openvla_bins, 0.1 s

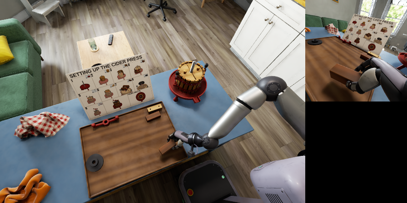R 92 215 756, -48 67 56, -54 -73 41, 16, tips 12 19 104, 12 58 106, 5 38 53, -8 36 47. Base. Camera 850, 0 -49 -87

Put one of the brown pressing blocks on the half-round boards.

130 111 125 128 128 131 4 128 128 128 128 128 128 128 128 128 128 128 128 128 128 128
